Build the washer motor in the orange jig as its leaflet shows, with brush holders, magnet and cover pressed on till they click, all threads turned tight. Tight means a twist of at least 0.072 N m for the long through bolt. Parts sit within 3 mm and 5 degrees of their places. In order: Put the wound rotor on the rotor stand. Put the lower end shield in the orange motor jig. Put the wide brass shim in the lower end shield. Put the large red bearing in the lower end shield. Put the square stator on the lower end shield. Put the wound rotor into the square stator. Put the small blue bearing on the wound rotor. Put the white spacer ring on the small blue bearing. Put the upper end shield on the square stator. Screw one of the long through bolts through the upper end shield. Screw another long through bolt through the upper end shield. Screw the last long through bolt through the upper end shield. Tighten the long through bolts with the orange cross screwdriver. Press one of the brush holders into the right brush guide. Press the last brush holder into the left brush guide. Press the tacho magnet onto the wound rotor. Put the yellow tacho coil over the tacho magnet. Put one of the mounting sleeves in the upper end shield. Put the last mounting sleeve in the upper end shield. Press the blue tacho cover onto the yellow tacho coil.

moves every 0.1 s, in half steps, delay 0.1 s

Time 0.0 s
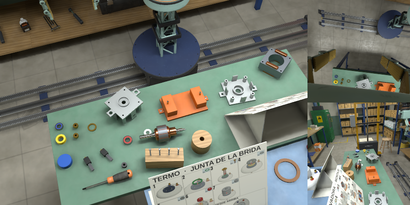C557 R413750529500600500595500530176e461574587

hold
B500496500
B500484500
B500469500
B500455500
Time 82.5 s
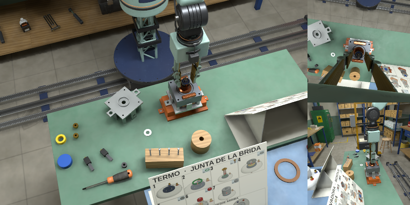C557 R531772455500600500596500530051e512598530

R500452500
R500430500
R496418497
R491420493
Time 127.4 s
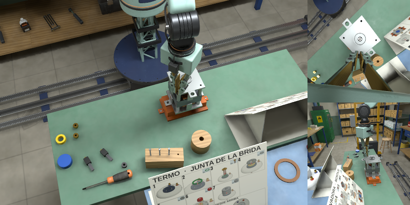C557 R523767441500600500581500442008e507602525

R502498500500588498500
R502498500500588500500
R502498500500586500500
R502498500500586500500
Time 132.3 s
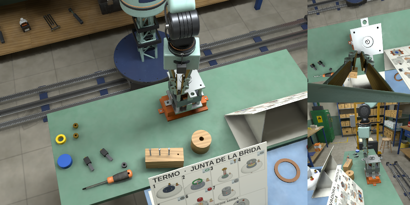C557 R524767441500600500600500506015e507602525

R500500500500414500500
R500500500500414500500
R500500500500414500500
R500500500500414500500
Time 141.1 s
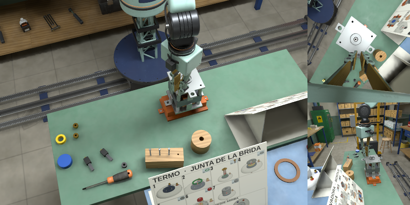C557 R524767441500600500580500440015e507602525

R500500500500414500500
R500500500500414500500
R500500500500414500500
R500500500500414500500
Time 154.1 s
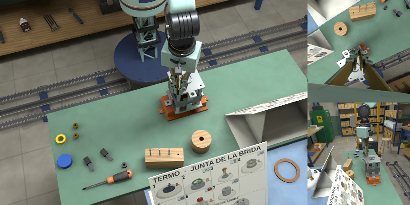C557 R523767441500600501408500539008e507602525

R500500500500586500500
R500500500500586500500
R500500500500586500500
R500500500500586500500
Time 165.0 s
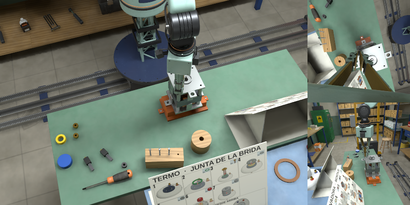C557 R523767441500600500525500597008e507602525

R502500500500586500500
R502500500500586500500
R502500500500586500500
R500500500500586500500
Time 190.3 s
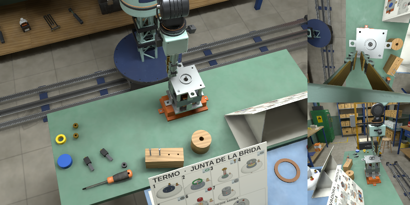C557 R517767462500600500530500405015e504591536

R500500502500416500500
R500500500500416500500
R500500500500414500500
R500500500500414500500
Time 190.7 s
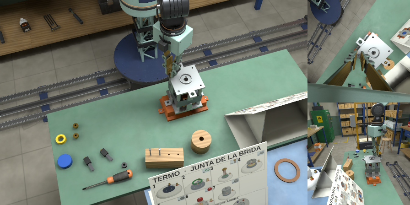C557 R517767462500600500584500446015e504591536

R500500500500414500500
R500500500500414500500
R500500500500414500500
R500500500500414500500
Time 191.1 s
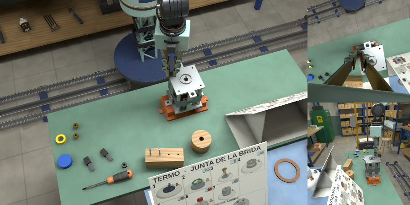C557 R517767462500600500600500497015e503591536

R500500500500414500500
R500500500500414500500
R500500500500414500500
R500500500500414500500
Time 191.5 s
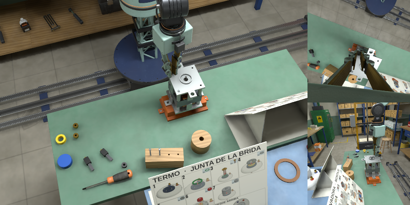C557 R517767462500600500583500556015e503591536

R500500500500414500500
R500500500500414500500
R500500500500414500500
R500500500500416500500
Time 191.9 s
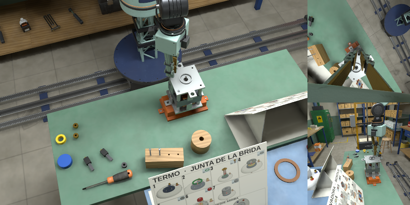C557 R517767462500600500535500594015e503591536

R500500500500414500500
R500500500500414500500
R500500500500414500500
R500500500500414500500
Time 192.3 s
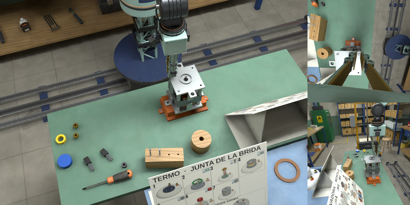C557 R517767462500600500474500597015e503591536

R500500500500414500500
R500500500500414500500
R500500500500414500500
R500500500500414500500
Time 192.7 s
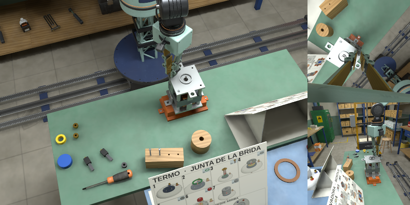C557 R517767462500600500422500563015e503591536

R500500500500414500500
R500500500500426500500
R500500500500456500500
hold
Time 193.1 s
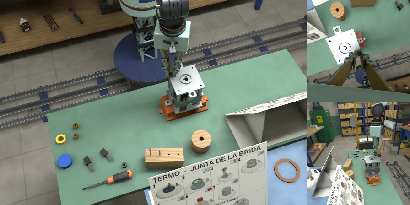C557 R517767462500600500401500512015e503591536

hold
R500500500500502500485
hold
hold
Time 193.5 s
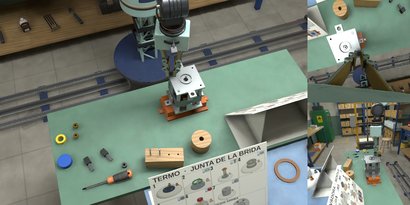C557 R516767462500600500400500510009e503591536

hold
hold
R500500500500524500500
R500500500500558500500
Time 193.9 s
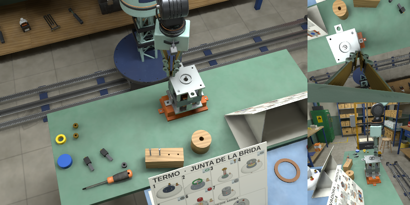C557 R516767462500600500401500516008e503591536

R502500500500580500500
R502500500500586500500
R502500500500586500500
R502500500500586500500
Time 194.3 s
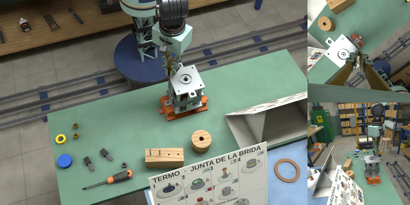C557 R516767462500600500422500562008e503591536

R502500500498586500500
R502500500498586500500
R502500500500586498500
R502500498502586498500
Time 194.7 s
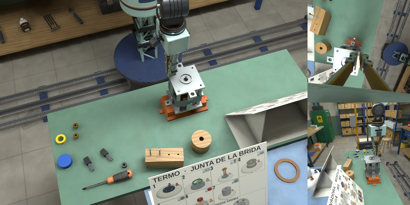C557 R516767463499600499473500596008e504591536

R502500498500586498500
R502500498498586500500
R502500498498586500500
R504500498500586500500
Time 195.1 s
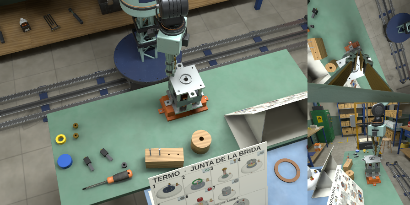C557 R516767463500600499534501594008e503591536

R504500498500586500500
R502500498500586498500
R502500498498586498500
R501500496498586498500
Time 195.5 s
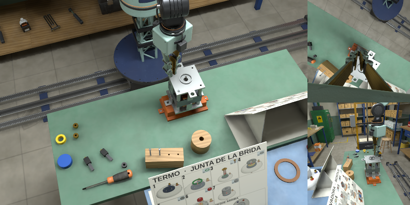C557 R516767463500600500586500550008e503591536

R502500498498586500500
R501500496500586498500
R501500496500586498500
R501500496500586500500
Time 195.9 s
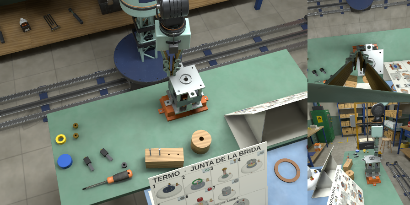C557 R516767463500600500600500498008e504591536

R501500496498586500500
R501500496498586500500
R500500498498586498500
R500500498498584500500
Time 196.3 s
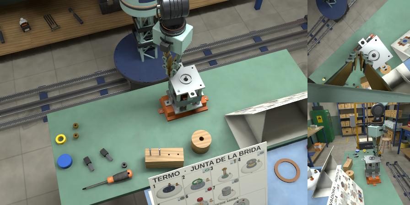C557 R517767463499600500580501440008e504591536

R500500498498586500500
R500498498500586500500
R500498498500588500500
R500498498500586500500
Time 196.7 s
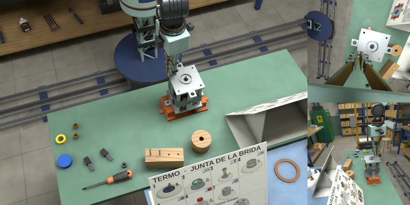C557 R517767463500600500531500405008e504591536

R500498498498586500500
R500498498500586500500
R500498498500586500500
R500498498500586500500
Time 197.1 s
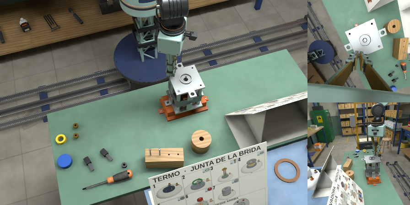C557 R517767462500600500470500405008e503591536

R500498498500586500500
R500498498500586500500
R500498500500586500500
R500498500500576500500
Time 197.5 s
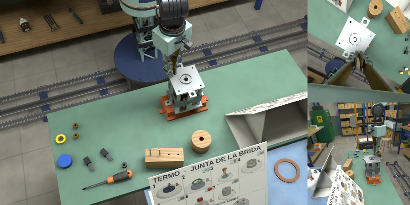C557 R516767462500600500420500440008e503591536

R500498500500546500500
hold
hold
R500498500500500500510
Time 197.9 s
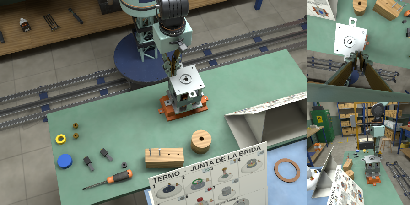C557 R516767462500600500407500464008e503591536

R500498500500500500507
hold
hold
R500500500500498500500
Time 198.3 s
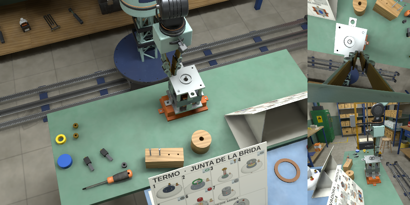C557 R516767462500600500406500465015e503591536

R500500500500474500500
R500502500500442500500
R500500500500420500500
R500500500500414500500
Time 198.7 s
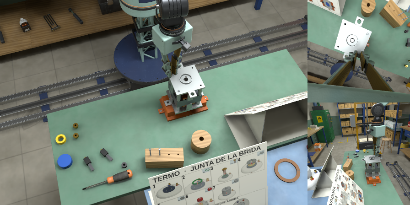C557 R516767462500600500419500441015e503591536

R500500500500414500500
R500500500500414500500
R500500500500414500500
R500500500500414500500
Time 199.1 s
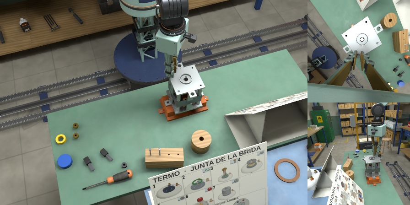C557 R516767462500600500469500405015e503591536

R500500500500414500500
R500500500500414500500
R500500500500414500500
R500500500500414500500
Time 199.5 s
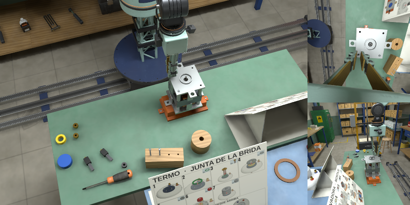C557 R517767462500600500530500405015e503591536

R500500500500414500500
R500500500500414500500
R500500500500414500500
R500500500500416500500
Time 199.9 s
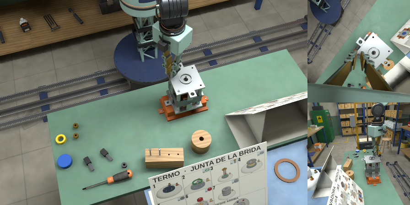C557 R517767462500600500584500446015e503591536

R500500500500414500500
R500500500500414500500
R500500500500414500500
R500500500500414500500
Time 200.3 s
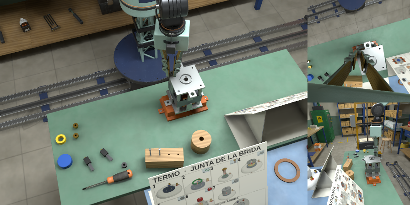C557 R517767462500600500600500497015e503591536

R500500500500414500500
R500500500500416500500
R500500500500414500500
R500500500498414500500
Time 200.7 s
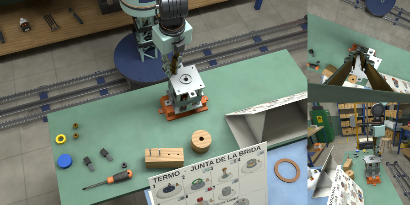C557 R517767462500600500583500556015e503591536

R500500500498414500500
R500500500500414500500
R500500500500414500500
R500500500500414500500
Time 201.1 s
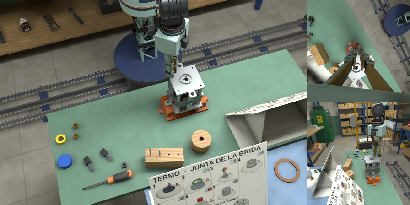C557 R517767462500600500527500596015e503591536

R500500500500414500500
R500502500500416500500
R500502500500414500500
R500500502500414500500
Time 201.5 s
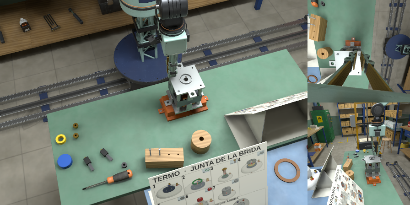C557 R516767462501600500466500594015e503591536

R500500500500414500500
R500500500500414500500
R500500500500414500500
R500500500500414500500
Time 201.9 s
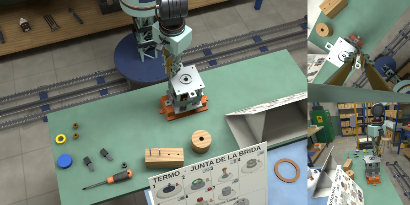C557 R517767462500600500422500563015e503591536

R500500500500416500500
R500500500498426500500
R500500498500456500500
R500500500500484500500
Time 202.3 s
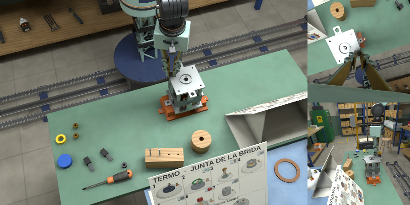C557 R517767462500600500401500512015e503591536

hold
hold
hold
R500502500500502500485
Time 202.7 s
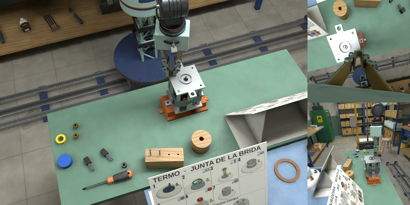C557 R517767462500600500400500509015e503591536

R500500500
R500500500500500500500
hold
hold
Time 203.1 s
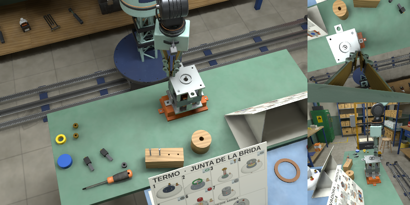C557 R516767462500600500400500510008e503591536

R500500500500524500500
R500500500500558500500
R502500500500580500500
R502500500500586500500
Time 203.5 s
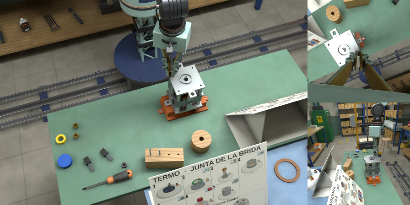C557 R516767462500600500406500535008e503591536

R502500500500586500500
R502500500500586498500
R502500500500586498500
R502500500500586500500
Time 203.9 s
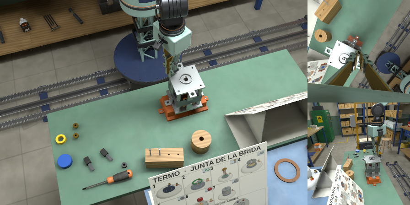C557 R516767462500600500445500583008e503591536

R502500500500586500500
R502500498500586500500
R504500498500586498500
R504500498500586498500
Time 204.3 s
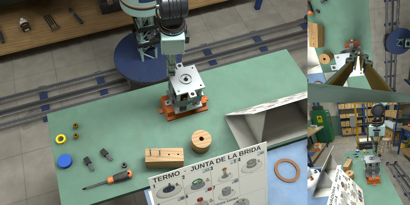C557 R516767463500600500504500600008e503591536

R504500498498586500500
R502500498498586500500
R504500498500586500500
R502500498500586498500
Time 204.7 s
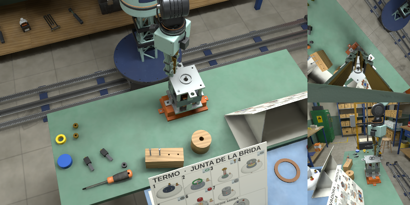C557 R516767463499600500561500579008e504591536

R502500498500586498500
R501500496498586498500
R501498496498586500500
R501498496500586500500
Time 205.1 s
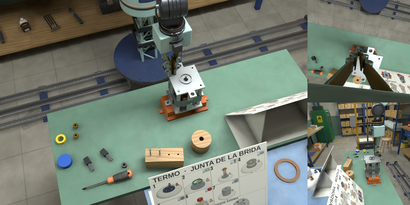C557 R516767463500600500596500529008e503591536

R501498496500586500500
R501500496500586500500
R501500496498586500500
R501500496498588500500
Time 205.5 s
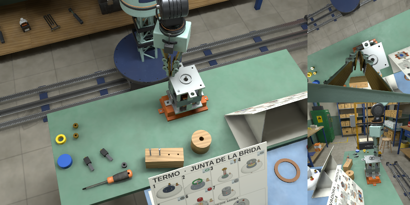C557 R516767463500600500595500468008e503591536

R500498496500586500500
R500498496498586500500
R500498496498586500500
R500498498500586500500
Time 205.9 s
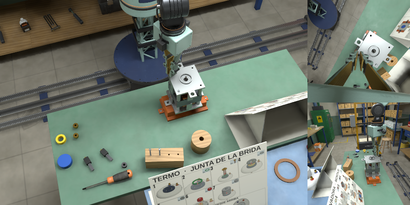C557 R517767463500600500558500419008e504591536

R500498498500586500500
R500498498500586500500
R500500498498586500500
R500500498500586500500
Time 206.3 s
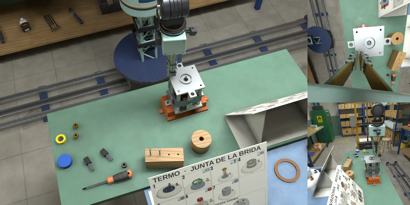C557 R517767463500600500500500400008e504591536

R500500498500586500500
R500500498500586500500
R500500498498586500500
R500500500500586500500
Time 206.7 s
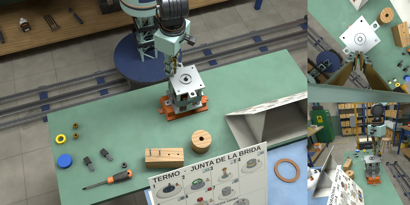C557 R517767462500600501442500418008e503591535

R500498500500586500500
R500498500500576500500
R500498500500546500500
hold
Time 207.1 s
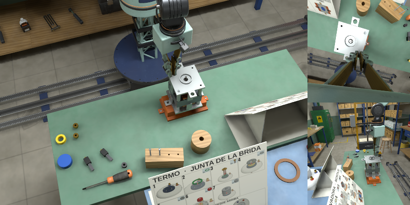C557 R516767462500600500407500464008e503591536

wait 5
R502496500
hold
hold
R500500500
hold
hold
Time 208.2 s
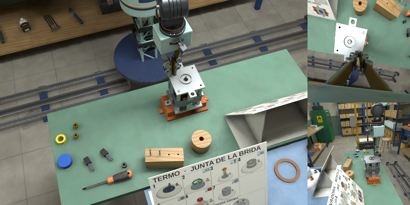C557 R516767462500600500407500464008e503591535

hold
R500500500500500500510
R500500500500500500507
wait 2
R500500500500494500500
R502500500500466500500
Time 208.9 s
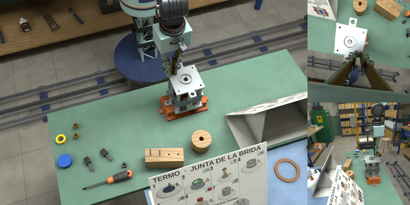C557 R517767462500600500407500464015e503591536

R502498502500434500500
R502498500500418500500
R500498500500414500500
R500500500500414500500
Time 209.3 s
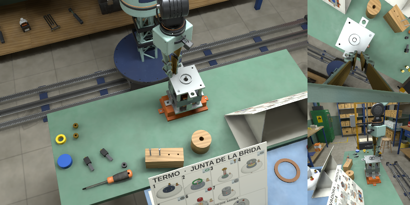C557 R517767462500600500433500426015e503591536

R500500500500414500500
R500500500500414500500
R500500500500414500500
R500500500500414500500
